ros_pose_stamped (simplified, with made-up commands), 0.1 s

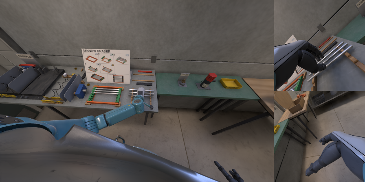R 212 -399 923, 84 22 -49, 0 -91 -42, 96, tips 15 -12 123, 21 106 124, 4 106 125. L 524 127 907, 43 11 -90, -87 -22 -44, 18, tips 15 -30 124, 24 -64 125, 7 -63 125. Base. Head 18 52. Camera 98 24 1511, 58 19 -79, 32 -95 0
right_pose: {position: {x: 0.2119, y: -0.3986, z: 0.9225}, orientation: {x: -0.856, y: 0.106, z: -0.470, w: 0.188}}
right_gripper: {position: 0.0960}
right_thumb: {thumb_x: 0.0150, thumb_y: -0.0120, thumb_z: 0.1231}
right_index: {index_x: 0.0212, index_y: 0.1056, index_z: 0.1243}
right_middle: {middle_x: 0.0040, middle_y: 0.1063, middle_z: 0.1253}
left_pose: {position: {x: 0.5236, y: 0.1271, z: 0.9067}, orientation: {x: -0.768, y: 0.599, z: -0.140, w: 0.179}}
left_gripper: {position: 0.0182}
left_thumb: {thumb_x: 0.0150, thumb_y: -0.0302, thumb_z: 0.1241}
left_index: {index_x: 0.0240, index_y: -0.0636, index_z: 0.1254}
left_middle: {middle_x: 0.0067, middle_y: -0.0633, middle_z: 0.1254}
base: {forward: 0.0000, left: 0.0000, turn_left: 0.000}
head: {pan: 0.323, tilt: 0.909}

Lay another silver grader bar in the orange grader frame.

right_pose: {position: {x: 0.2121, y: -0.3986, z: 0.9225}, orientation: {x: -0.856, y: 0.106, z: -0.470, w: 0.188}}
left_pose: {position: {x: 0.5329, y: 0.1303, z: 0.8907}, orientation: {x: -0.771, y: 0.597, z: -0.137, w: 0.176}}
left_gripper: {position: 0.0183}
left_thumb: {thumb_x: 0.0153, thumb_y: -0.0309, thumb_z: 0.1243}
left_index: {index_x: 0.0240, index_y: -0.0632, index_z: 0.1255}
left_middle: {middle_x: 0.0067, middle_y: -0.0630, middle_z: 0.1255}
base: {forward: 0.0002, left: 0.0002, turn_left: 0.000}
head: {pan: 0.321, tilt: 0.909}
